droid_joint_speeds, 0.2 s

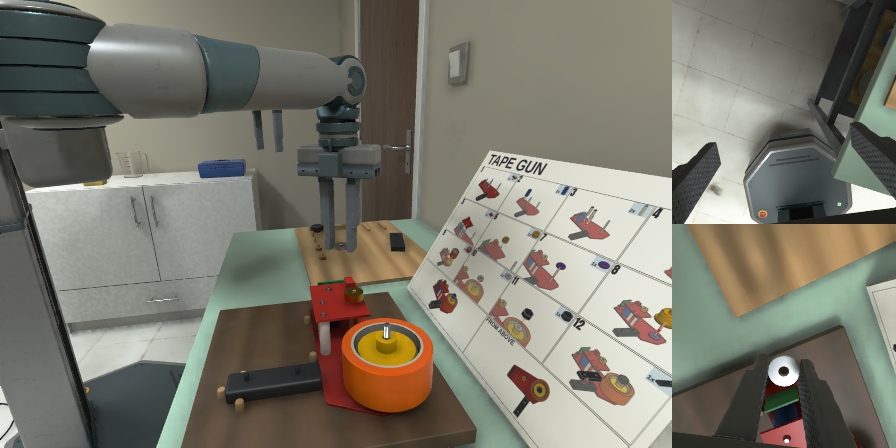R joints 114 97 -114 105 -92 90 -22, 399 -646 123, 1 1 -100, 51 -86 -1, 29. L joints 97 14 -85 92 -83 96 -101, 589 -12 240, 0 0 -100, 0 -100 0, 128. Torso joints 688. Base. Camera 57 -1098 334, 57 77 -30, 80 -60 -3

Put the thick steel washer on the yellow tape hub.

[0.15, 0.22, 0.08, -0.43, -0.12, 0.21, -0.69, 0.81, 0.00, 0.00, 0.00, 0.00, 0.00, 0.00, 0.00, 0.00, 0.002, 0.000, 0.000, 0.00]
